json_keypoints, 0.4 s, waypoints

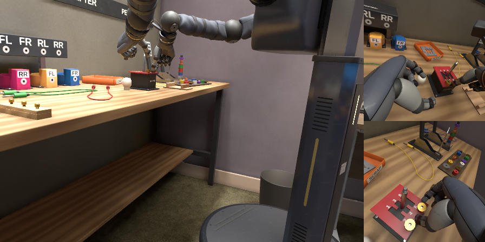R 540 166 840, 28 20 -94, 62 -78 1, 16, tips 14 25 124, 16 68 125, 6 44 69, -10 41 61, -22 40 56. L 443 306 893, 33 -75 -57, -91 -41 0, 30, tips 15 -16 124, 15 -78 125, 6 -43 74, -10 -40 66, -21 -39 60. Base. Camera -369 846 882, 71 -67 -22, -67 -74 7
{"right": {"points": [506.5, 141.7, 952.4, 528.3, 180.4, 839.5, 550.8, 152.0, 839.9], "thumb": [14.3, 24.8, 124.2], "index": [15.6, 68.1, 125.4], "middle": [6.4, 44.1, 68.5], "ring": [-10.3, 41.0, 61.3], "little": [-21.7, 39.8, 55.6]}, "left": {"points": [402.7, 395.5, 961.7, 420.1, 295.5, 893.1, 465.5, 315.8, 893.1], "thumb": [15.2, -16.0, 124.4], "index": [15.3, -78.0, 125.0], "middle": [6.4, -43.4, 74.1], "ring": [-9.6, -40.1, 66.2], "little": [-21.4, -38.7, 59.7]}, "base": [0.0, 0.0, 0.000]}

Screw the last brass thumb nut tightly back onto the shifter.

{"right": {"points": [517.5, 131.4, 952.7, 526.4, 175.5, 840.1, 555.1, 155.6, 840.0], "thumb": [14.6, 25.3, 124.4], "index": [15.5, 67.6, 125.4], "middle": [6.2, 44.0, 72.1], "ring": [-10.3, 41.1, 64.4], "little": [-21.8, 39.9, 57.9]}, "left": {"points": [402.8, 395.3, 961.7, 420.2, 295.3, 893.0, 465.4, 315.5, 893.0], "thumb": [15.3, -15.8, 124.4], "index": [15.3, -78.1, 125.0], "middle": [6.2, -43.2, 73.6], "ring": [-9.6, -40.0, 66.2], "little": [-21.2, -38.6, 59.7]}, "base": [0.0, 0.0, 0.001]}
